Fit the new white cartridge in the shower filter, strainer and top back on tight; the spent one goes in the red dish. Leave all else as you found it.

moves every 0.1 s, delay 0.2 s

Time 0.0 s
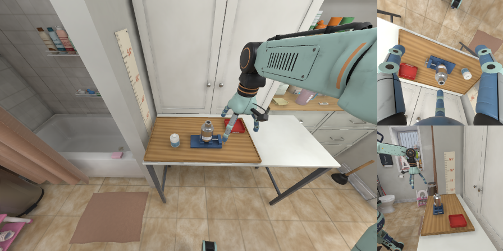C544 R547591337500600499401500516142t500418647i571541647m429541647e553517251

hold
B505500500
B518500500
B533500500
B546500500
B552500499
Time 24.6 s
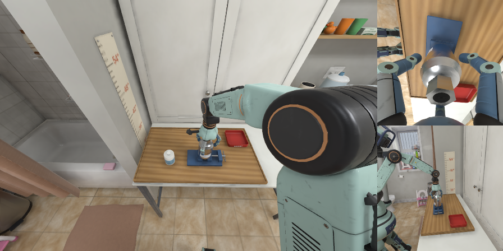C544 R524637348499600500548500588083t500450646i544525646m457525646e543531275

R500500500500546501500
R500500500500524501500
R500500499500507500500
hold
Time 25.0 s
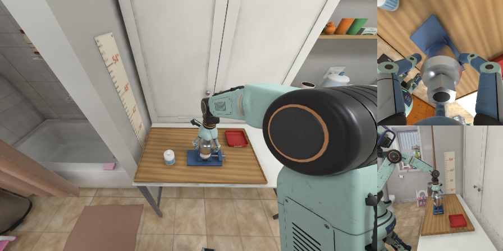C544 R524637348499600500595501532083t500450646i544525646m457525646e543531275

R500500500
Rt500511500i491495500m509494500
Rt500506500i492496500m507495500
Rt500503500i497499500m502498500
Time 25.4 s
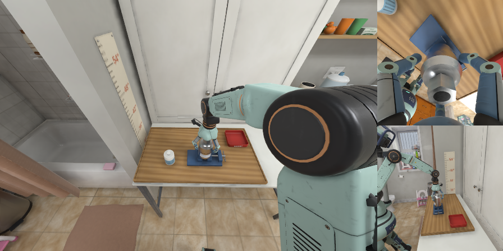C544 R524637348500600500595500530083t500451646i543525646m457525646e543531275

R500500500500499500500t500504500i494497500m505497500
R500500500500488500500t500516497i481489496m519489496
R500500500500465500500t500526493i468481489m532482489
R500500500500448499500t500529491i465479486m536480485
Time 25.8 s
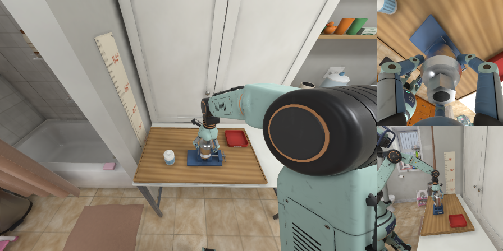C544 R524637348499600500594500533073t500457646i539523646m461522646e543531275

R500500500500442499500t500528491
R500500500500442500500
R500500500500441500500
R499500500500441500500t500527491
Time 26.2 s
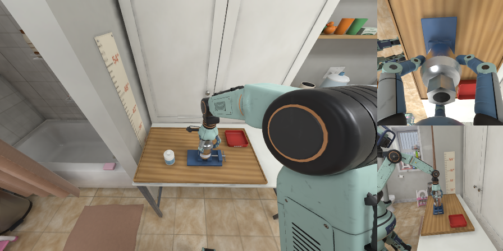C544 R524637348500600500546500589069t500459646i537522646m462521646e543531275

R499500500500441499500
R499500500501441499500
R499500500500442500500
R499500500500443500500
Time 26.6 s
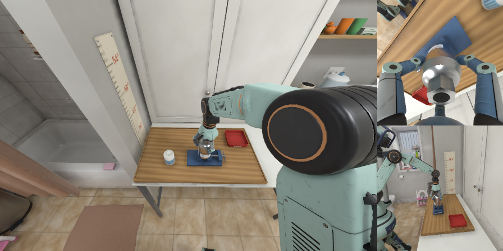C544 R524637348500600499469501595069t500459646i537523646m462521646e543531275

R498500500501442499500i468478486m536482485
R498500499501441499500
R498500499500441500500
R498500499500442500500
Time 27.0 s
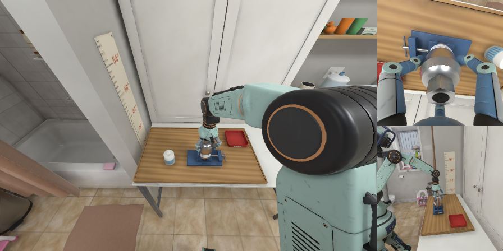C544 R524637348500600500403500526069t500458646i537522646m462521646e543531275

R499500498501442500500
R499499498501442500500
R499499498500442499500
R499498498500441499500
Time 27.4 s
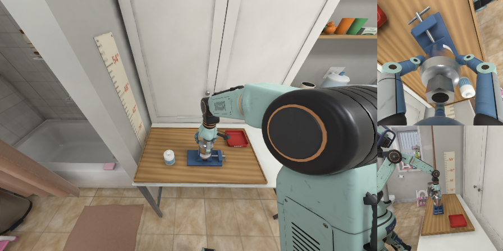C544 R524637348500600500419500442069t500458646i537521646m462521646e543531275

R499498498500442500500
R499498498501453500500
R500498498501476500500
hold
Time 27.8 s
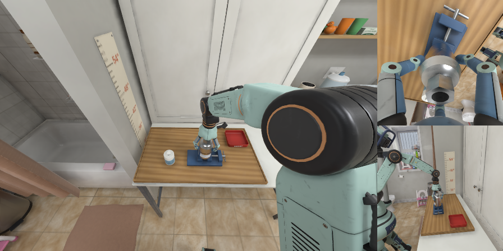C544 R524637348501600500491500400069t500457646i538521646m463521646e543531275

hold
R500497499
R500493499
R500487499
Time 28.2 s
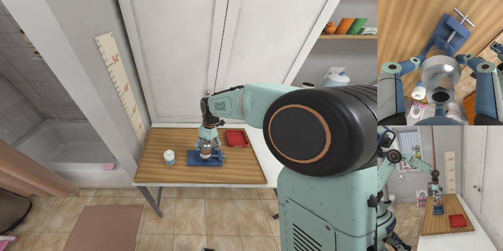C544 R524636348501600501504501400069t500458646i538521646m463521646e543531274

R500482500
R500478500
R500474501i467483487m532477486
R502472504499501500500i467485487m530473485
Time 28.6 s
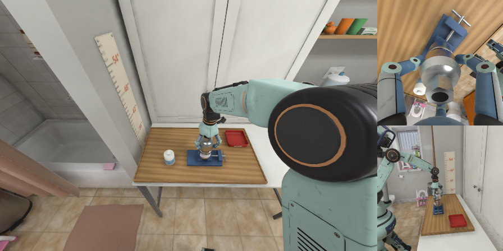C544 R524630348501600501504501400069t500458646i537519646m465526646e544529272

R505471510499502500500i468486487m529471485
R510482520500505500500
R514497529500507500500m530471485
R516515534500508500500
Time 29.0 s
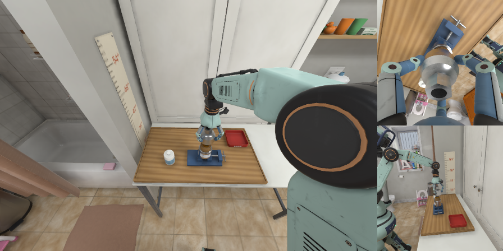C544 R525618352501600500502500400068t500457646i535519646m464526646e545528271

R516527535500508500500i471485488m530471485
R514535531500507500500
R512540527501506500500
R510544522501505500500i472486489m531471485
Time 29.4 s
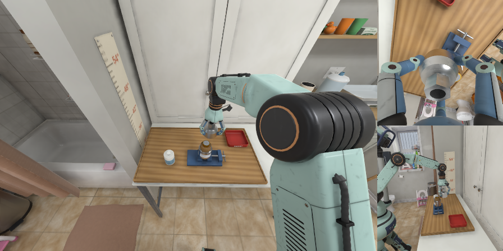C544 R531624364500600499491500400068t500457646i534519645m463525646e545536282

R509546518501504500500
R506547514501503500500
R504546509501502500500i475485490m532471485
R502537505
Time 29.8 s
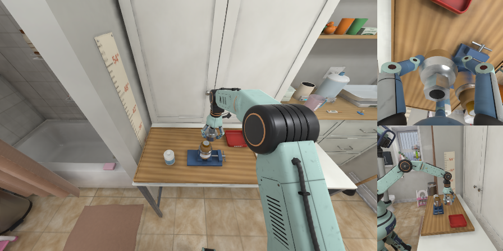C544 R536642374500600499483499401068t500457646i532520645m461523646e546549293

R501524501
R500512500
R500504500i477485491
hold
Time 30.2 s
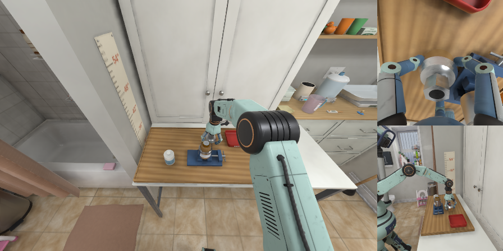C544 R537659377500600500482500402068t500457646i532520645m460523646e546558299

hold
R500503500
R500506500i478486492
R500507500500501500500
R500506500
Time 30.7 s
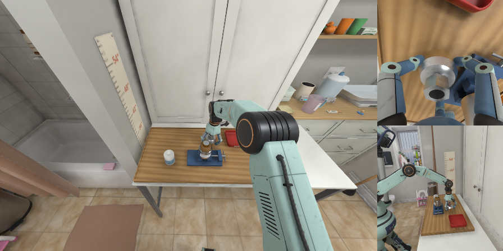C544 R537660377500600500482500402068t500456646i532520645m460523646e546558299

R500504500
Ri479486492m532471484
hold
Ri480486493
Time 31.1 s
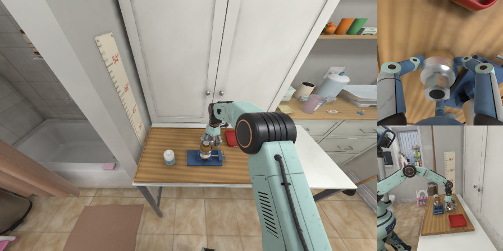C544 R537663377500600500481500402068t500457646i532520645m460523646e546559300

Rt499523494i485490495m527480490
R500501500t500508499i495496499m509492499
R500500500t500499500i501501500m499500500
Rt500497500i502502500m497501500
R500499500500501499500t500495500i504502500m496502500
R500497500t500495500i510505500m495502500
R500493500
R500487500t500499500i506503501m501500500
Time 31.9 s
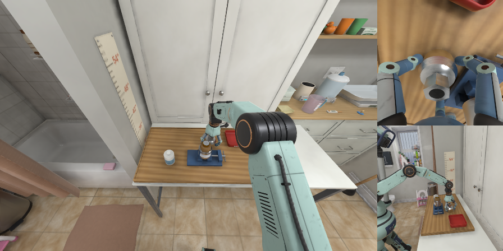C544 R537662377501600500480500402077t500452646i535522646m457525646e546559300

R500481500m502499500
R500476500
R500473499i500499500
R499465497
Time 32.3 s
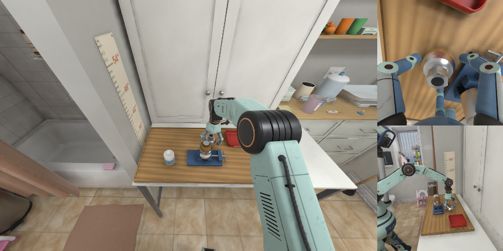C544 R537656377501600500480500402085t500450646i543526647m456525646e546557298

R497458494500499500500
R494454488500498500500
R491457480499497500500
R487464471499495500500
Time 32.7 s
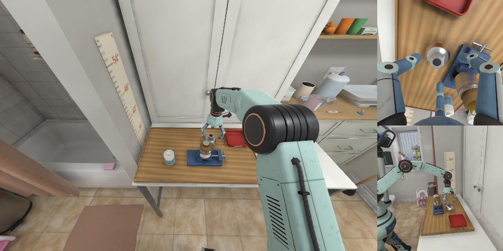C544 R536639375501600501481501402084t500450646i543525646m456525646e546550293

R483472464500494500500
R481482459500494500500
R481490459499494500500
R484497467499495500500
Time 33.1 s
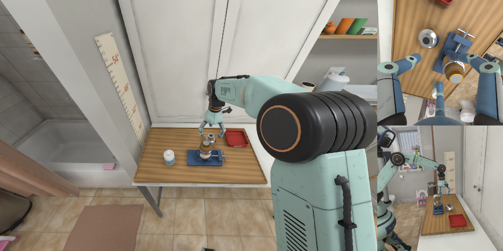C544 R530625362501600501488502401084t500450646i543525646m456525646e545536281

R489501478499497500500
R495501489
hold
hold
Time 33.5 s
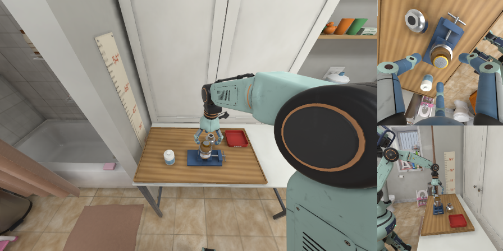C544 R524623349501600501494501400084t500450646i543525646m456525646e544528271

R500501500
Rt500506500i495497500m505497500
R500504501t500512500i490494500m511494500
R500508501t500512500i490494500
R500514501t500512500i490494500m510494500
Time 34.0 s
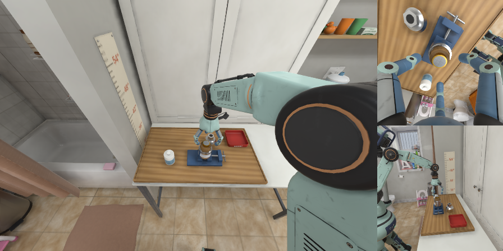C544 R524624348501600500494501400082t500451646i542524646m457524646e544527270

R500518501t500511500i490494500m510494500
R501516500t500511500i490494500m510494500
R501510500t500511500i490494500m510494500
R500505500t500502500i498499500m502499500
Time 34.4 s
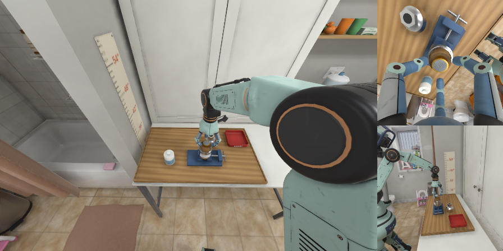C544 R524628349501600500494500400057t500464646i532518647m468518646e544529272

Rt500504499i494497498m506497498
Rt500508497i490494496m510494496
Rt500512496i485492494m515492494
R500499500
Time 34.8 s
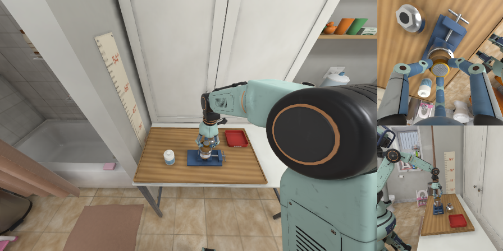C544 R524632349501600500494500400037t500474646i523513646m477513646e544530273

R500497500m512493495
R500495500
R500492500
R499488501
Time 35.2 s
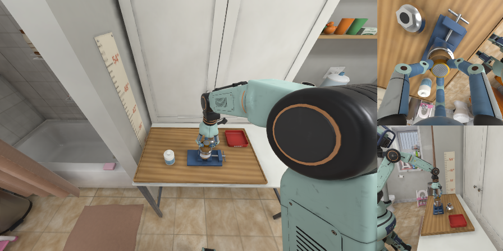C544 R524632349501600500494500400032t500476646i521512646m479512646e544529273

R496484506500499500500
R491484514
R483495526500498500500
R477508536500497500500
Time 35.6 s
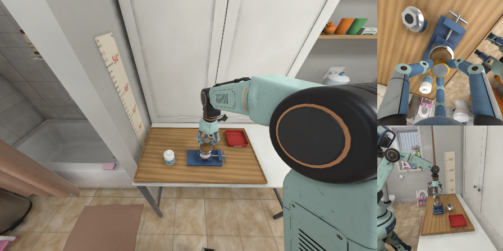C544 R523626350501600501495501400032t500476646i521512646m479512646e544529272

R477523538500497500500
R478533534500497501500
R481541528
R486545523501498500500
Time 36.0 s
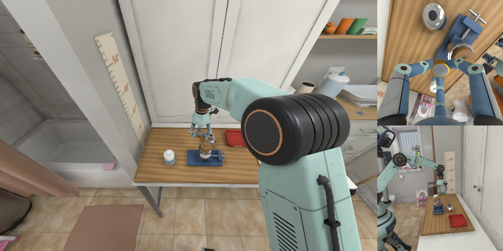C544 R516627361501600500498500400032t500476646i521512646m479512646e538540284

R490549517
R493549511
R496541506
R499528503
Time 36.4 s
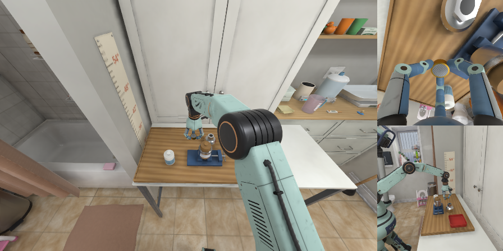C544 R508648373501600499501499400032t500476646i521512646m479512646e533556295

R500513501
R500504500
hold
hold
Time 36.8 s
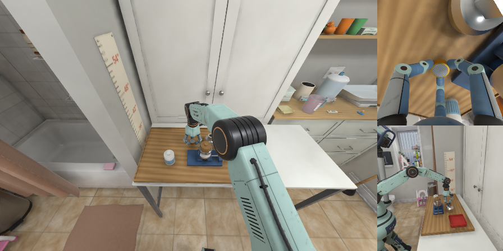C544 R507661375501600500501500400032t500476646i521512646m479512646e531563299

R500506500
R500511500
R501512500
R501509500
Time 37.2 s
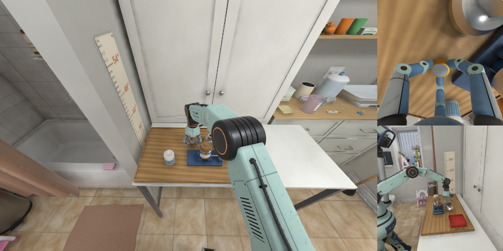C544 R507663375501600500501500400032t500476646i521512646m479512646e531564299

R500505500
hold
hold
Rt500507497i490495496m509494496
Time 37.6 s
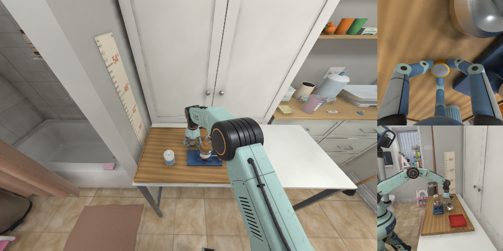C544 R507666375501600500501500400032t500476646i521512646m479512646e531566300

Rt500502499i497498499m503498499
Rt500499500i501501500m499501500
R500499500t500497500i503502500m497502500
R500496500t500495500i504503500m496503500
R500494500t500482500i515509500m485509500
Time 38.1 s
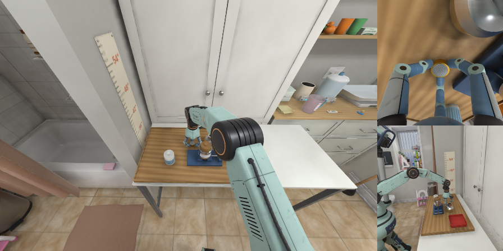C544 R507666375501600500501500400034t500475646i522512646m478513646e531565300

R500490500t500483500i515508500
R500485500t500487500
R500474500i505503500m495503500
R500462499
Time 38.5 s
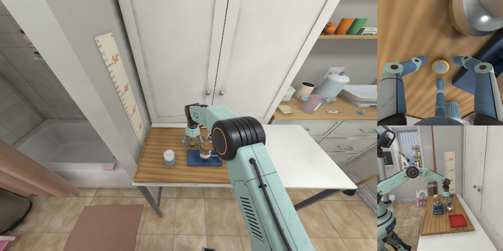C544 R507662375501600501501501400066t500458646i535520646m465521646e531564300

R501454498
R502450497500501500500
R506450491
R510454483499501500500
